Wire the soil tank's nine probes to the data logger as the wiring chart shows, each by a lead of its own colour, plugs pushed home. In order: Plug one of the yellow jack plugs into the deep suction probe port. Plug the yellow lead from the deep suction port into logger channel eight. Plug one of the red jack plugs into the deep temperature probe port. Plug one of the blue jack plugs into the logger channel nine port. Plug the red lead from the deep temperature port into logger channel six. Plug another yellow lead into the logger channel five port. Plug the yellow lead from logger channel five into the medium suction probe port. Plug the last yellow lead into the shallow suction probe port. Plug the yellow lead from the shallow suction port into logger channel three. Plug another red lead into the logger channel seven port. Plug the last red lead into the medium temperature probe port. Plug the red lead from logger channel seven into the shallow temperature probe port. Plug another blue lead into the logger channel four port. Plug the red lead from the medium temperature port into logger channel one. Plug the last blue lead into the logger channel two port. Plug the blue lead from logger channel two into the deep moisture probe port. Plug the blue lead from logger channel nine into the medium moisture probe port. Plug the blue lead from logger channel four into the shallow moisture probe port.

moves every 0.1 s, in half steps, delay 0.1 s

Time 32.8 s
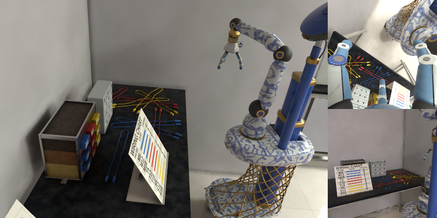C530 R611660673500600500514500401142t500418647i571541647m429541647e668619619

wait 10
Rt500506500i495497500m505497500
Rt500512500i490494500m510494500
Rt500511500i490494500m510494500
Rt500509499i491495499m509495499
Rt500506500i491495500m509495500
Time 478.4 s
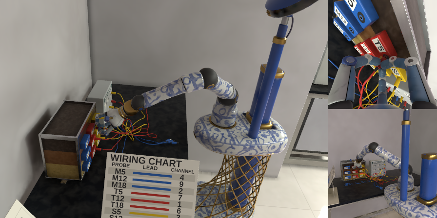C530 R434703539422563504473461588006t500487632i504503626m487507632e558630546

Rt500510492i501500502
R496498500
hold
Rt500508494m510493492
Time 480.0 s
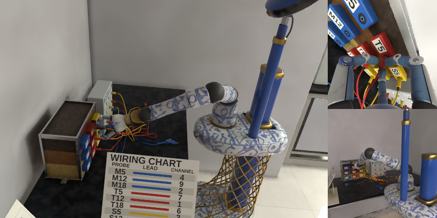C530 R434704539408539505485454588019t500482632i513508630m484510633e566643533

Ri502501502
hold
hold
Rt500503500i499499501m502498500
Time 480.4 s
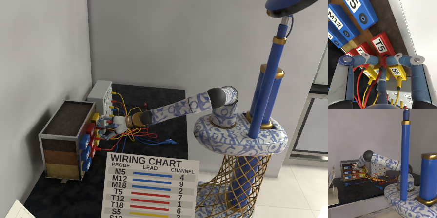C530 R434704539406534505487453587020t500482632i515509632m484509633e567646530

Rt500505500i497498501m504497500
Rt500505500i496497500m504497500
Rt500504500i496497500m501500500
Rt500504500i500500499
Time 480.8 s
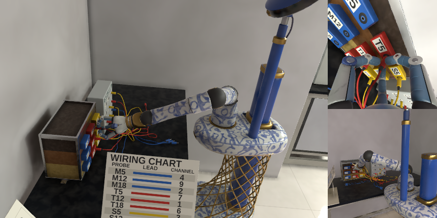C530 R435704540406534505487452587013t500487632i513507633m486507633e568646530

Rt500504500i500500499m500501499
Rt500502499i495497497m505497497
Rt500506495i486492491m513492491
R498500500t500510492i482490486m517490487
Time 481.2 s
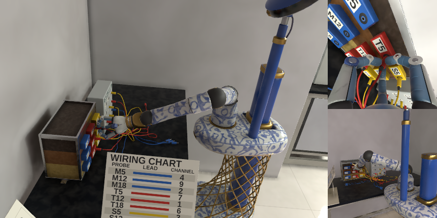C530 R435704539406534505487452587011t500490632i513507633m487508633e568646530

R492500500t500510491i481490485m517491486
R486502502t500511491i480489483m519491485
R480504502t500512491i478488482m520490484
R476504500t500513491i478488482m521490484
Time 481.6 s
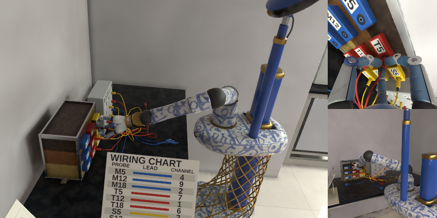C530 R434704540406534505488452587009t500491630i512507631m487506631e567646531

R474504500
R470504500m521489483
R470504502
R466504502
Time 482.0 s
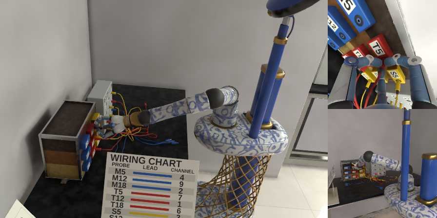C530 R431703539406534505488452587009t500490630i510506629m485504631e564647531

R470506502
Rt500510493i486492492m519493488
R486506502t500504498i495497499m508498497
R496508502t500499500i500500502m501501500
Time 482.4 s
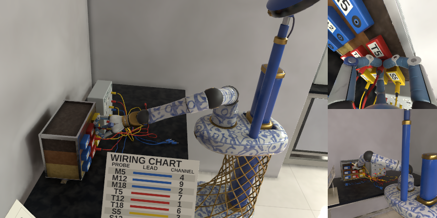C530 R430703539406534505487453587008t500490631i509506626m484503631e564647532

R504508502t500499500i502501502m500501500
R506506502t500498500m500501500
R506504502t500498500i502501501m499501500
Rt500494500i503502501m497503500
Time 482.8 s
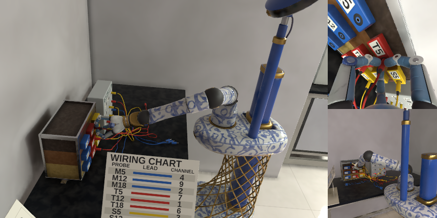C530 R431704540406534505487453587013t500487631i512507629m484504631e565647531

Rt500493501i505504502m498504501
Ri506504503m500504501
R502498500t500497501i503502503
R518492500m500502501e518496492
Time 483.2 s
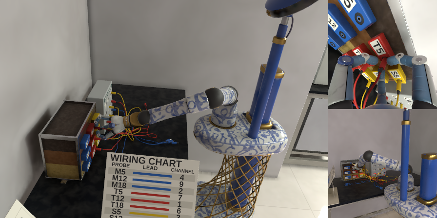C530 R432704540406534505487452587024t500481632i517510631m482508632e565647531

R534482500m500501500
R544468498m500501500
R548460502t500497500i502501500m498502500
R560458510498500492500
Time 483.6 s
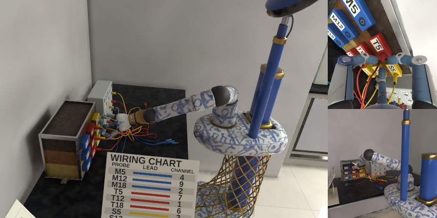C530 R439699539406534505487452587025t500480632i518511632m482510633e571643530

R572468520498498482500
R582502534500494470500
R588538544502490462500
R590552548502488456500
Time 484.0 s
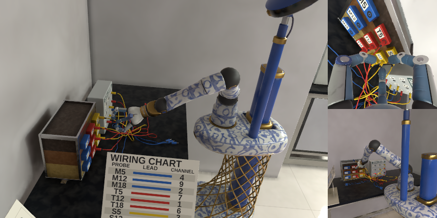C530 R456697544412548501477456587030t500477632i520512632m480511633e580625538

R592554547502488454500
R594554547504488454500
R594554547504488454500
R592552547504488454500
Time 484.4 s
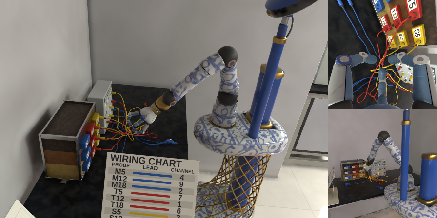C530 R476709553431573496457465583030t500477632i520512632m480511633e579607560

R592552546506488454500
R592552546508488454500
R592552546508488454500
R592552548510488454500
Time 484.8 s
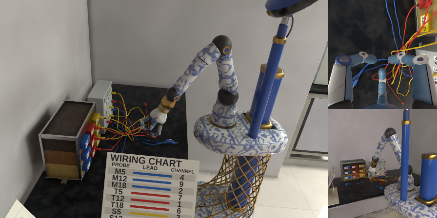C530 R500722564462592494440480577030t500477632i520512632m480511633e573600581

R590554546510488454500
R584550540510490458500
R572544536508492464500
R558534530506492472500e472512512
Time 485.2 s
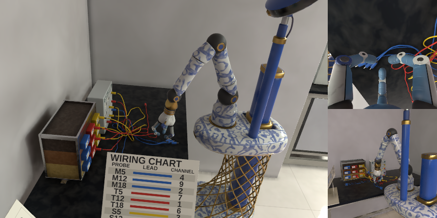C530 R518733572490599499430494571030t500477632i520512632m480511633e568601585

R540524520506494480500e478510508
R522512510504498488500
hold
hold
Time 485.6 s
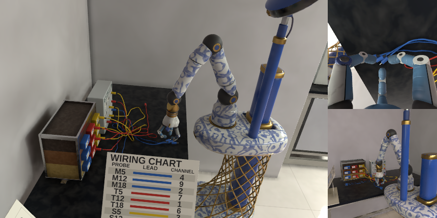C530 R524736575499600501428499569030t500477632i520512632m480511633e565603586

hold
R508506502500492498500
R516514502498482498500
R520516502498478500500
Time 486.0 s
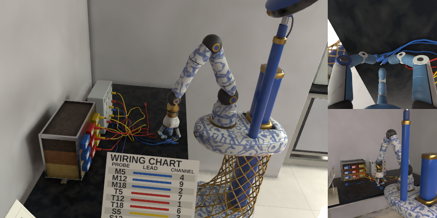C530 R526737575500600500425500566030t500477632i520512632m480511633e565603586

R524516502500478500500
R524516502500478500500
R524516502500476500500
R522514502500478500500
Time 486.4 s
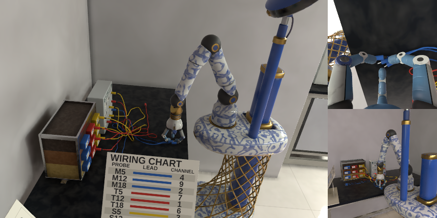C530 R530740575500600500415500553030t500477632i520512632m480511633e564603587

R518512500500482498500
R510506500500490498500
R504502500
hold
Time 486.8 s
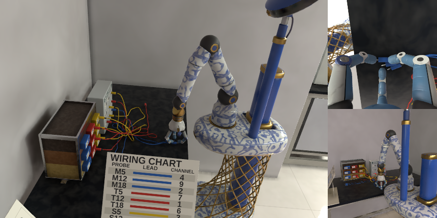C530 R534742575501600500410501543030t500477632i520512632m480511633e563604587

hold
R512508498500498502500
R522518498
R518524498
